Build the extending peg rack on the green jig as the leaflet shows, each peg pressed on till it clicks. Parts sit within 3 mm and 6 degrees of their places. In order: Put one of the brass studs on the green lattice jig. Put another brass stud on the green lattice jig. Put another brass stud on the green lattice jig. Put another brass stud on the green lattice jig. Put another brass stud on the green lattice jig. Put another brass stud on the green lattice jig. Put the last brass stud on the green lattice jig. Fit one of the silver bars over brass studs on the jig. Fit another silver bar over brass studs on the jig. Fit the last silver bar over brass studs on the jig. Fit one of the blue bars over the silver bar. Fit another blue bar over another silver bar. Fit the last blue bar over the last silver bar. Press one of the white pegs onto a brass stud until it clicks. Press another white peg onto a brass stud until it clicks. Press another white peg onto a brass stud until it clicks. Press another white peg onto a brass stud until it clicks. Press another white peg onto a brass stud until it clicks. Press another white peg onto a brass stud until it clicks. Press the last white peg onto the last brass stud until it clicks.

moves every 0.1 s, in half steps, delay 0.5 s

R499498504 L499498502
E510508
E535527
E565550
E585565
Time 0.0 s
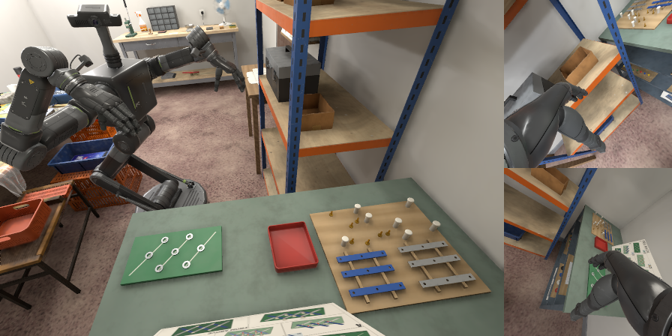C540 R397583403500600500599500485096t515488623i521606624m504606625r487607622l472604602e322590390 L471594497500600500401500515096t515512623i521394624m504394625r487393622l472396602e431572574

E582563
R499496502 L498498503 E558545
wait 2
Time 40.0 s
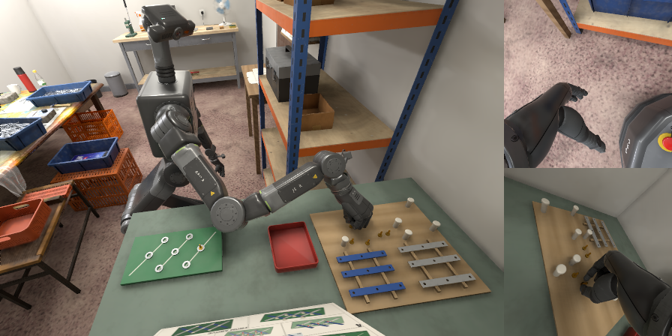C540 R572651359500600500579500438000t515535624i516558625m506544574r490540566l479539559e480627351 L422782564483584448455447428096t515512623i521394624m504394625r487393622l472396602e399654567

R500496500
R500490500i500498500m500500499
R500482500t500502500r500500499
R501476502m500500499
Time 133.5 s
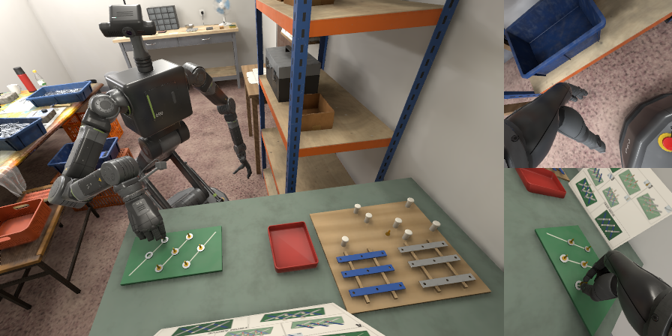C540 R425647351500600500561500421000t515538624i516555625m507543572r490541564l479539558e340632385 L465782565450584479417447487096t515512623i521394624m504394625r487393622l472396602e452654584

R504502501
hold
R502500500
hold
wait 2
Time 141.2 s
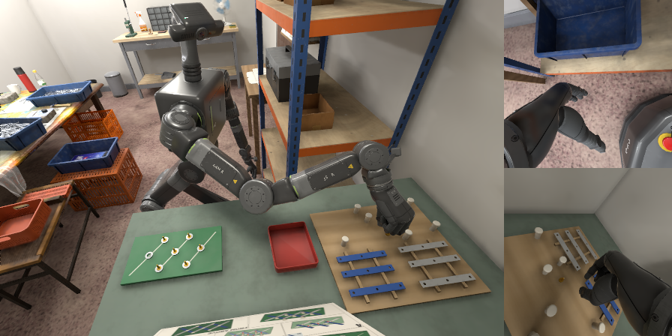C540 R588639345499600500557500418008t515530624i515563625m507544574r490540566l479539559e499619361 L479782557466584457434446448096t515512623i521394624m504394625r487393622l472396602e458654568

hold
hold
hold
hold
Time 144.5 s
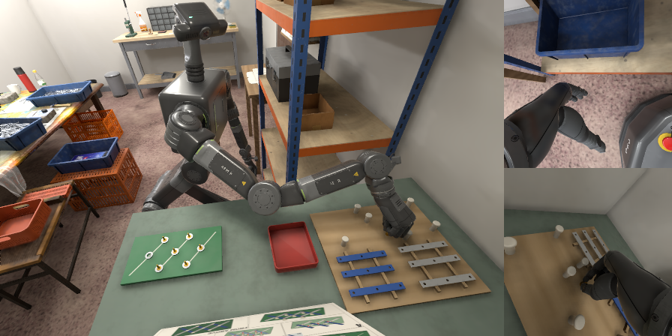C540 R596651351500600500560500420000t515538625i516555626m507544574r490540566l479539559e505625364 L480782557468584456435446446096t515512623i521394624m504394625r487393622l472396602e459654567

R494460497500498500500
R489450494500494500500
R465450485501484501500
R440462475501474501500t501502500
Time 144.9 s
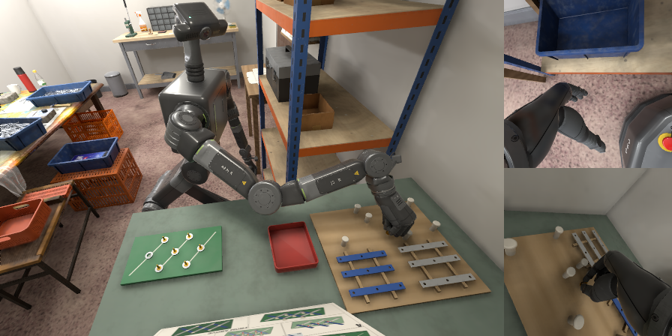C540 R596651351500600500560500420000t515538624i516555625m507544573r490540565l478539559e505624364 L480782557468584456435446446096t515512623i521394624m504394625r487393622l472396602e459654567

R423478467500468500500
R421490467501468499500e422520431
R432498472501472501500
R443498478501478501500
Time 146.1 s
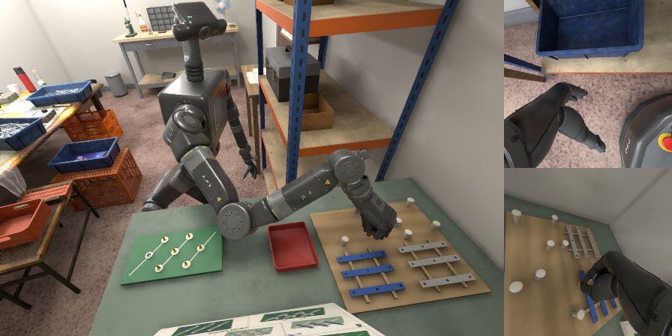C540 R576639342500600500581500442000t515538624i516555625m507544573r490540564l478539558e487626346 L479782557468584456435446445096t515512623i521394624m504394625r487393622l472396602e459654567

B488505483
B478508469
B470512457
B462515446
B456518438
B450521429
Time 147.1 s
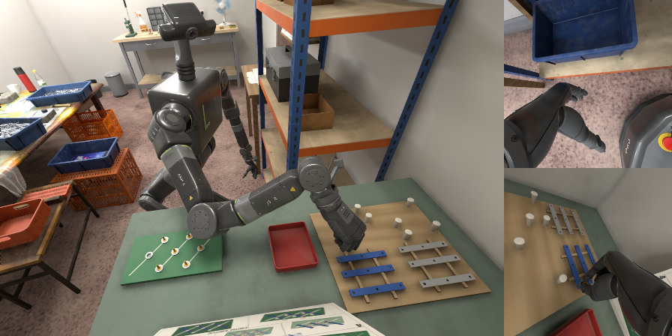C540 R550639333499600501574501432000t515538624i516555625m507544573r490540564l478539558e462626348 L480782558463584460429447454096t515512623i521394624m504394625r487393622l472396602e461654570

B447523424
B451521429
B456519437
B461516444
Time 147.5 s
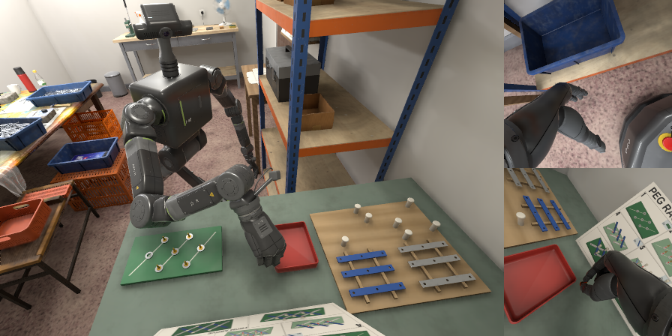C540 R500639326500600501557501418000t515538624i516555625m507544573r490540564l478539558e417626359 L480782561455584469421447470096t515512623i521394624m504394625r487393622l472396602e464654576

B468513455
B477509468
B486505481
hold
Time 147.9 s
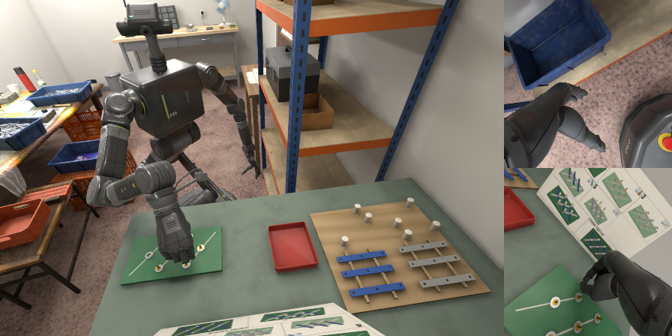C540 R448638330500600500538500408000t515538624i516555625m507544573r490540564l478539558e375626380 L480782563449584480416447488096t515512623i521394624m504394625r487393622l472396602e468654582

hold
hold
hold
hold
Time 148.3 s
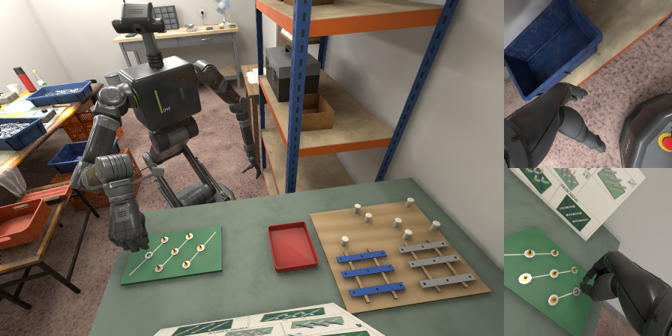C540 R418638338500600500525500403000t515538624i516555625m507544573r490540564l478539558e352626397 L481782565447584487415447499096t515512623i521394624m504394625r487393622l472396602e472654585

hold
hold
hold
R504518496
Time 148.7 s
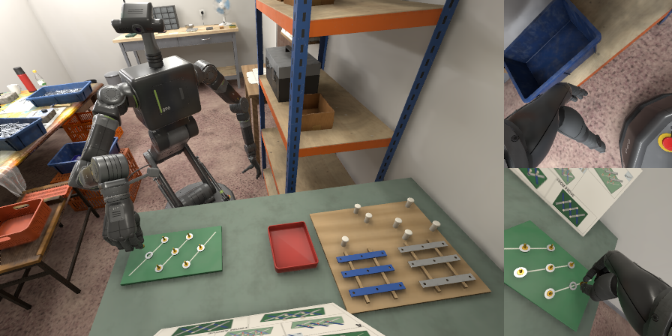C540 R416639338500600501524501403000t515538624i516555625m507544573r490540564l478539558e350626399 L481782564447584488416446500096t515512623i521394624m504394625r487393622l472396602e472654585

R508534497
R508544497
R504538498
R500532498
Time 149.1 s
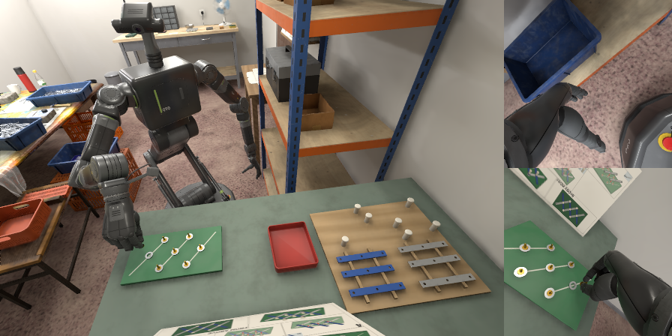C540 R415638339500600501524501403000t515538624i516555625m507544573r490540564l478539558e350626399 L481782564447584487416446500096t515512623i521394624m504394625r487393622l472396602e472654585

R500524500
hold
hold
hold
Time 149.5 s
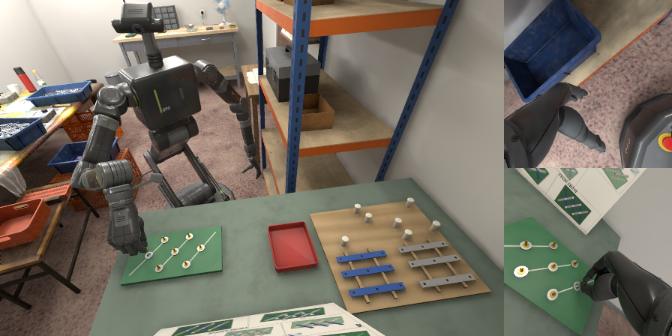C540 R417644338500600501524501403000t515538624i516555625m507544573r490540564l478539558e350628400 L481782564447584488416446500096t515512623i521394624m504394625r487393622l472396602e472654585

hold
hold
R498502500
R498504500
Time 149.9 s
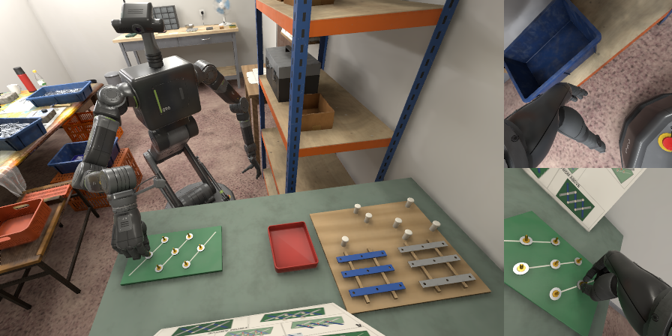C540 R417649338500600501524501403000t515538624i516555625m507544573r490540564l478539558e349630401 L481782564447584487416446500096t515512623i521394624m504394625r487393622l472396602e472654585

R498506500
R500504498
R500504498
R500504500
hold
Rt499501500
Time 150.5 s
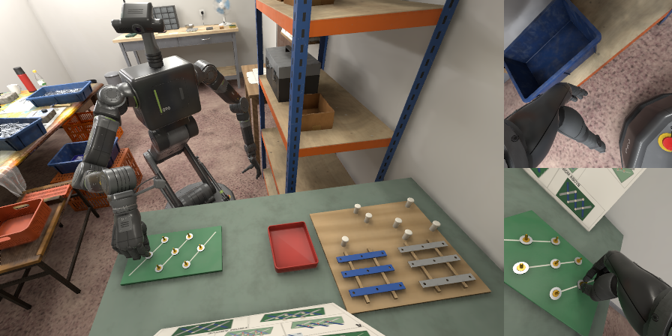C540 R416649338500600501524501403000t515538624i516555625m507544573r490540564l478539558e349631401 L481782564447584487416446500096t515512623i521394624m504394625r487393622l472396602e472654585

R500500500
hold
Rt500502499
hold
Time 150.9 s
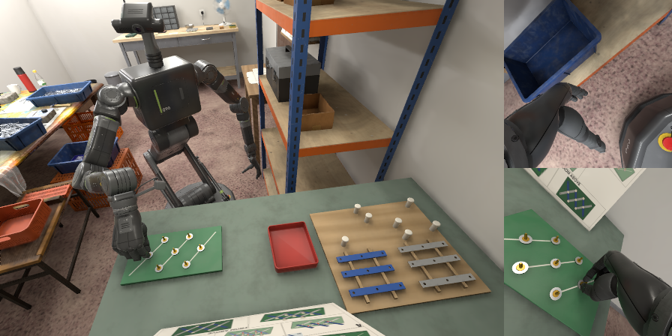C540 R416650338500600501524501403000t515538624i516555625m507544573r490540564l478539558e349631401 L481782564447584487416446500096t515512623i521394624m504394625r487393622l472396602e472654585

Ri500499500
Rt500500501
Rt500499501i500501500
Rt500498500
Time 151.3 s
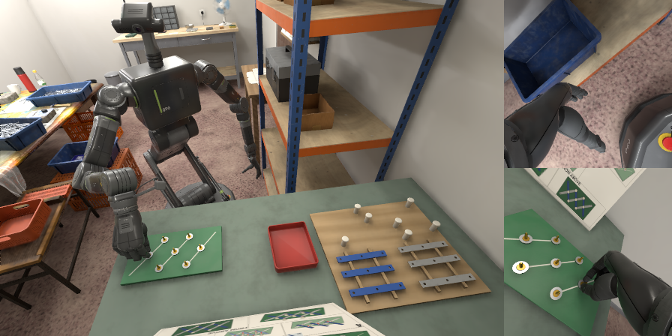C540 R417650338500600501524501403000t514538625i516555625m507544573r490540564l478539558e349631401 L481782564447584487416446500096t515512623i521394624m504394625r487393622l472396602e472654585

Rt500498500i500503500
Rt500497500i500503500
Rt500493500i499507500m500500501r500500501l500500501
hold
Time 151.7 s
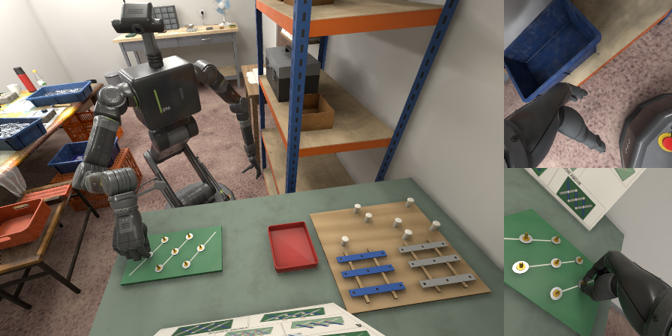C540 R417650338500600501524501403000t514538624i516555626m507544573r490540564l478539558e349631401 L481782564447584487416446500096t515512623i521394624m504394625r487393622l472396602e472654585

Rr500500501
Rm500500501
Rt501500500
Rl501500500
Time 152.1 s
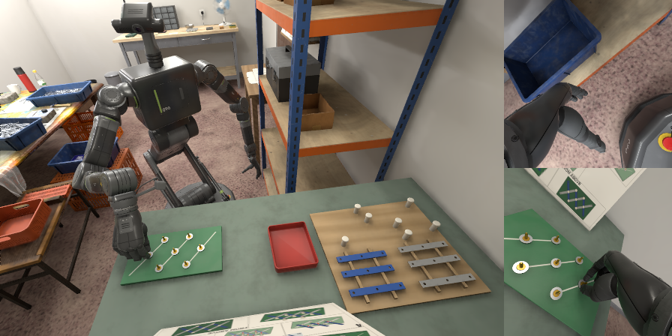C540 R417650338500600501524501403001t514535625i516558625m507544573r490540564l478539558e349631401 L481782564447584487416446500096t515512623i521394624m504394625r487393622l472396602e472654585

R500496500
R500476500
R500454500
R500440500
R498442500
R500460500
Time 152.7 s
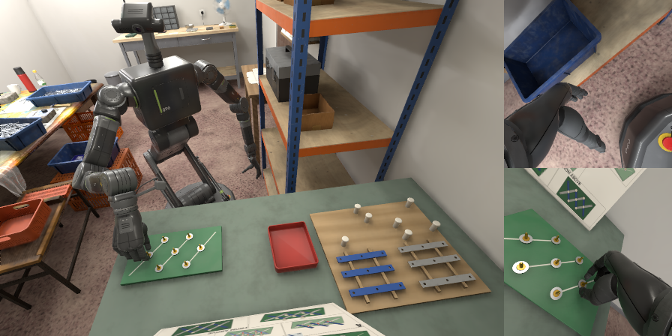C540 R417650338500600501524501403009t515530625i515563625m507544574r490540566l478539559e349631401 L481782564447584487416446500096t515512623i521394624m504394625r487393622l472396602e472654585

hold
R500496500
hold
hold
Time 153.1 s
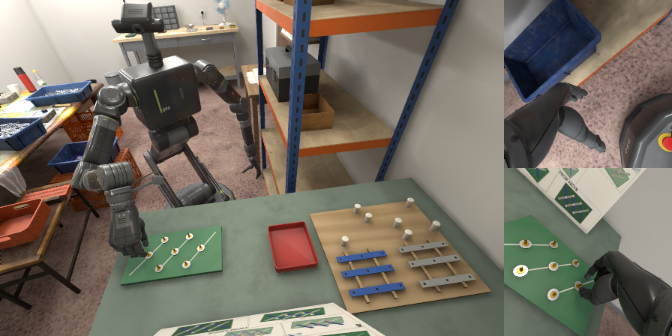C540 R417645338500600501524501403009t515530625i515563625m507544574r490540566l479539559e350629400 L481782564447584487416446500096t515512623i521394624m504394625r487393622l472396602e472654585

Rt500499500i500503501
Rt500490501i500513502m499501511r500500503l500500501
Rt500475502i502527502m498509532r499502527l501498514
Rt500465499i502531499m497537546r497527551l499510538
Rt500468497i502525497m497559537r497559550l494540547
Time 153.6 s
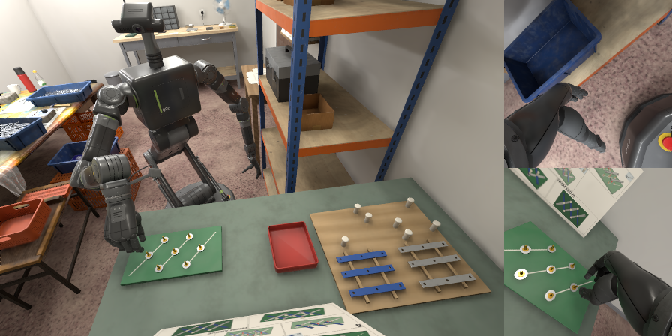C540 R416639338500600501524501403009t515530625i515563625m507544574r490540566l479539559e351626399 L481782564447584487416446500096t515512623i521394624m504394625r487393622l472396602e472654585

Ri504517496m499552517r499558528l490562528
Ri504509498m501525502r500534506l494553504
Rm501509499r500516498l499526494
Rr500509498l501510496
hold
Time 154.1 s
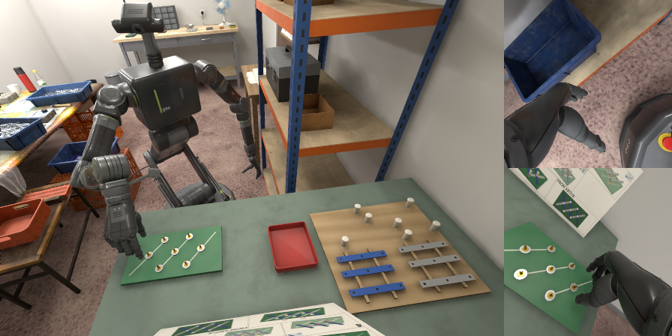C540 R416639338500600501524501403049t515507627i517589628m505554608r489543595l480537577e351626399 L481782564447584487416446500096t515512623i521394624m504394625r487393622l472396602e472654585

Rl500503499
hold
R490500495500504500500t500509501i500496501m500494500r500496500l500497501
R467500482500516500500t500515501i500490501m500489500r500490500l500494503
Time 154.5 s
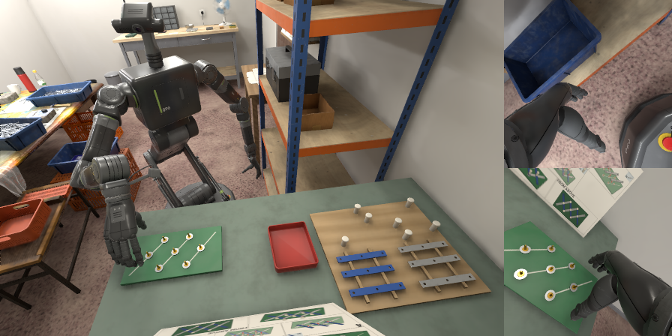C540 R416639338500600501524501403096t515488623i521606624m504603625r488600623l471600604e351626399 L481782564447584487416446500096t515512623i521394624m504394625r487393622l472396602e472654585

R440502468500530500500t500515501i500488501m500487501r500488500l500490505
R423502456500540500500t500513500i500488500m500487500r500488500l500489504
R415502454500544500500t500513500i500489500m500488500r500488500l500488502
R411500451500544500500t500514500i500489500m500488500r500488500l500489501
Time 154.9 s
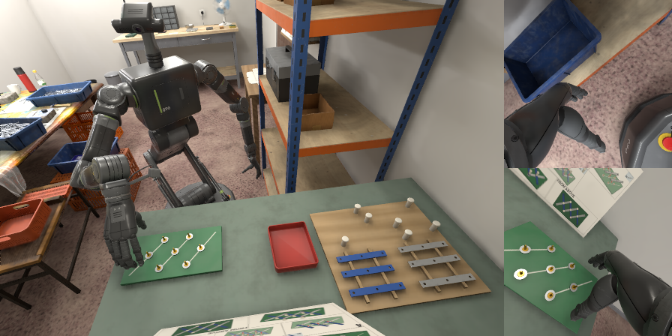C540 R416639338500600501524501403096t515488623i521606624m504606625r488607622l472603603e351626399 L481782564447584487416446500096t515512623i521394624m504394625r487393622l472396602e472654585

R417500454498542500500t500513500i500489500m500488500r500488500l500489500
R425502458498538500500t500511500i500488500m500488500r500488500l500489500
R444502470500530500500t500509500i500488500m500488500r500488500l500489500e486488497
R467500484t500501500i500494500m500496500r500493500l500497500
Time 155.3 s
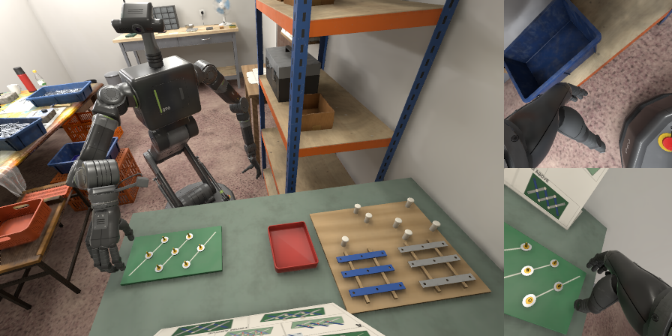C540 R405639332500600501505501400069t515506624i521590626m504590625r488592622l472589609e348626399 L481782564447584487416446500096t515512623i521394624m504394625r487393622l472396602e472654585

R488498495500506502500t501507498i500495499m500498499r500493500l500497500
R500498500t500501500i500496500m500497500r500497500
Rt500504500i500497500m500498500r500497500
Rt501512497i500492498m500496499
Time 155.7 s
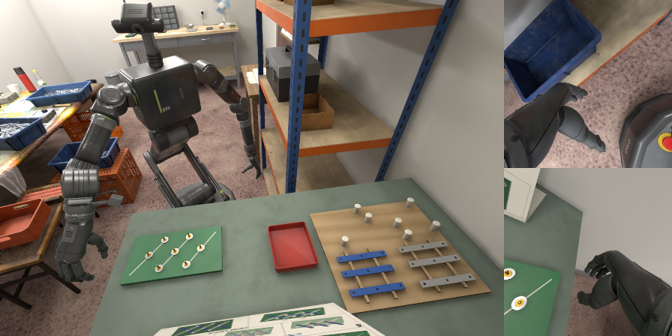C540 R390640323501600500478500402038t515522624i521576626m504574625r488576622l472574609e345624398 L481782564447584487416446500096t515512623i521394624m504394625r487393622l472396602e472654585

Rt500501500i500499500m500498500
Rt500506499i500496500m500498500
R502500500t499493502i500503501m500501501
Rm500500501
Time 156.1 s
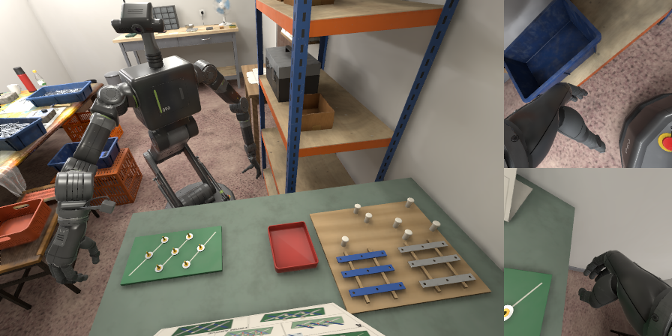C540 R387640322500600500473500404027t515526624i521569625m504569625r488569622l472570609e343623398 L481782564447584487416447500096t515512623i521394624m504394625r487393622l472396602e472654585

hold
hold
B501500501
B504498507
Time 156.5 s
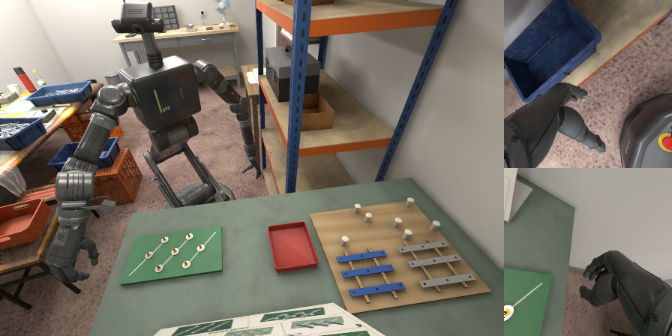C540 R387640322500600500473500404020t516532623i521565625m504567625r488568622l472570609e344623398 L481782564447584488416446500096t515512623i521394624m504394625r487393622l472396602e472654585

B509496516
B515494527
B521493536
B526491546
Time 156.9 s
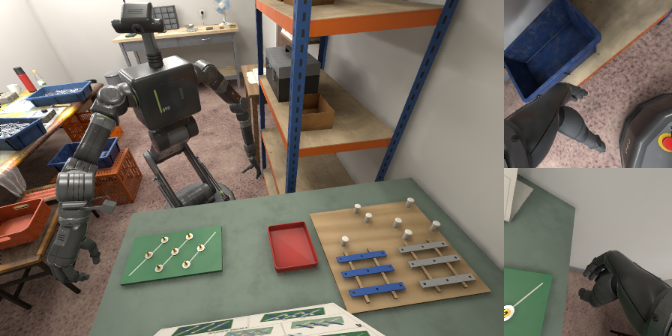C540 R388640322500600500473500404025t515527624i521567625m504567626r488568622l472570609e344623398 L481782564447584487416446500096t515512623i521394624m504394625r487393622l472396602e472654585

B531489554
B535488562
B539487568
B543486574
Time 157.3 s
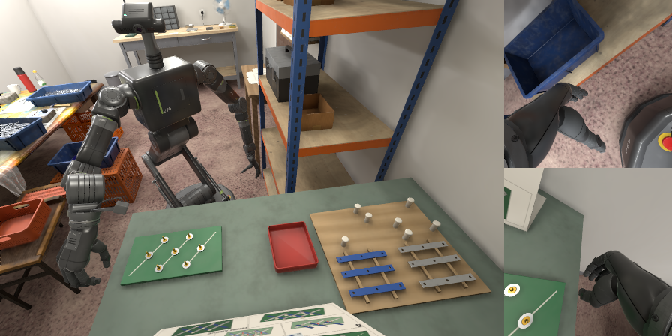C540 R397640319500600500478500403025t515527624i521567625m504567626r488568622l472570609e350623393 L480782565448584485416447497096t515512623i521394624m504394625r487393622l472396602e470654585

B546485579
B547485582
B548485583
R501496503 B549485585
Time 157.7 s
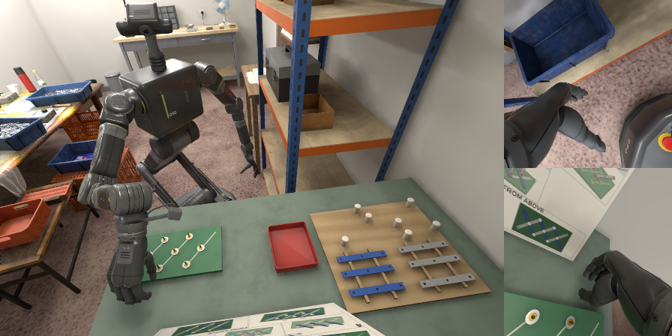C540 R432640310500600500492500400025t515527624i521567625m504567626r488568622l472570609e374623376 L477782566450584478417447484096t515512623i521394624m504394625r487393622l472396602e465654584

B548485584
B548485584
B546486579
B544486576
